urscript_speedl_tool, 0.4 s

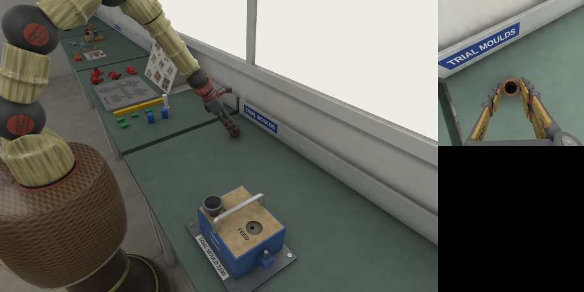R 37 624 972, 51 86 2, 4 0 -100, 40. Camera 1524, -3 60 80, 100 5 0

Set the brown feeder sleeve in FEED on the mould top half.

speedl(in_tool([0.019, 0.010, -0.029, -0.01, -0.01, 0.01]), a=5)
rq_move(196)
